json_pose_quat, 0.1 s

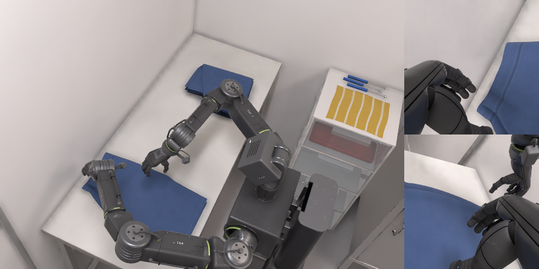R 454 -20 975, -1 0 -100, 75 66 0, 50, tips 13 8 105, 18 70 105, 3 70 105, -11 72 102, -23 73 91. L 652 79 939, -1 0 -100, -88 47 1, 49, tips 12 -9 104, 18 -71 105, 3 -70 105, -11 -71 103, -23 -73 92. Base. Camera 55 753 2268, 19 -61 -77, -91 -40 9
{"right": {"position": [0.454, -0.020, 0.975], "rotation": [0.004, -0.414, -0.910, 0.001], "gripper": 0.050, "thumb": [0.013, 0.008, 0.105], "index": [0.018, 0.070, 0.105], "middle": [0.003, 0.070, 0.105], "ring": [-0.011, 0.072, 0.102], "little": [-0.023, 0.073, 0.091]}, "left": {"position": [0.652, 0.079, 0.939], "rotation": [0.003, 0.514, -0.858, -0.001], "gripper": 0.049, "thumb": [0.012, -0.009, 0.104], "index": [0.018, -0.071, 0.105], "middle": [0.003, -0.070, 0.105], "ring": [-0.011, -0.071, 0.103], "little": [-0.023, -0.073, 0.092]}, "base": [0.000, 0.000, 0.000]}

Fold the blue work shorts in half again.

{"right": {"position": [0.504, -0.037, 0.969], "rotation": [-0.002, -0.453, -0.891, 0.000], "thumb": [0.013, 0.007, 0.105], "middle": [0.003, 0.071, 0.105]}, "left": {"position": [0.663, 0.073, 0.930], "rotation": [-0.001, 0.529, -0.849, -0.001], "gripper": 0.050, "thumb": [0.012, -0.008, 0.104], "index": [0.017, -0.071, 0.105]}}
